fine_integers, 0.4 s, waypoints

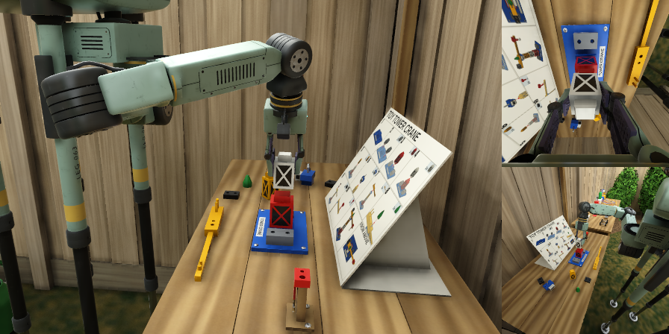R 574 -21 907, -5 29 -96, -99 -16 0, 43. Base. Camera 744 -834 1173, -28 91 -31, 96 29 1
57365,-2143,90737,-22331,18980,3383,4280,0,0,0

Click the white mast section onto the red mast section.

57069,-1684,89328,-22485,18771,3475,3314,7,2,1
